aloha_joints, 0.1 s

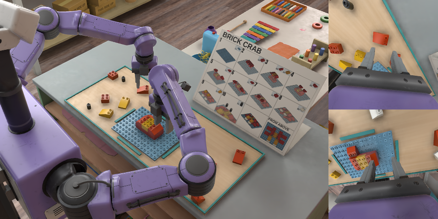R joints 95 35 97 104 -42 -121 -73, 468 -89 90, 1 1 -100, 7 -100 -1, 46. L joints 122 24 52 80 97 89 63, 572 143 69, 0 0 -100, 74 -67 0, 46. Torso joints 604. Base. Camera -111 -772 1004, 47 55 -68, 76 -65 0
[2.129, 0.421, 0.914, 1.405, 1.694, 1.560, 1.106, 0.49, 1.656, 0.613, 1.694, 1.810, -0.735, -2.120, -1.272, 0.49, 0.604, 0.000, 0.000, 0.000]

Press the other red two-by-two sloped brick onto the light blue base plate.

[2.124, 0.389, 0.927, 1.381, 1.700, 1.569, 1.115, 0.49, 1.644, 0.912, 1.700, 2.011, -0.713, -2.132, -1.319, 0.49, 0.601, 0.000, 0.000, 0.000]
